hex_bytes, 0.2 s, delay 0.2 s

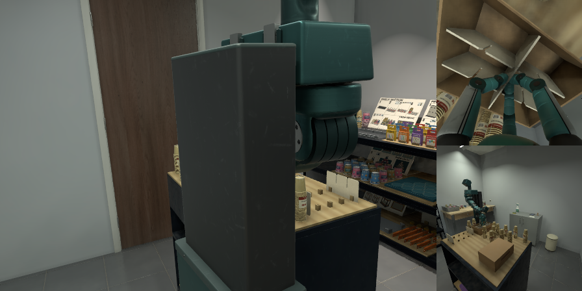R 96 428 1141, 5 100 5, -90 7 -42, 0, tips 0 -11 153, 6 4 152, -6 4 152. Base. Camera 534, -1 22 98, 100 5 0

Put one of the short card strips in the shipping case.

800800800800800800FC58007B981C84A8298237B6829822800800800
